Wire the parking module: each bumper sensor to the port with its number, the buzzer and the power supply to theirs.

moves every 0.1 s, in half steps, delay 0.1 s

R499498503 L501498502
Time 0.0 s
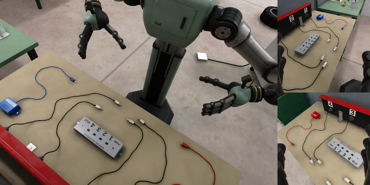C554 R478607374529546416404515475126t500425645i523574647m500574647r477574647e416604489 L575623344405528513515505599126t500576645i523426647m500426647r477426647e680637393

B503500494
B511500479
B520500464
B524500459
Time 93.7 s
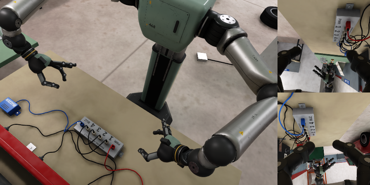C554 R426664376565571472545495589029t500476645i523602629m500522646r477603629e413597465 L527664310449571548436506423076t500548644i523397629m500454647r477398629e620600328

hold
hold
hold
hold
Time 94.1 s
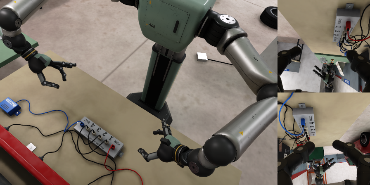C554 R426664376565571472545495589029t500476645i523602629m500522646r477603629e413597465 L527664310449571548436506423076t500548644i523397629m500454647r477398629e620601328

done
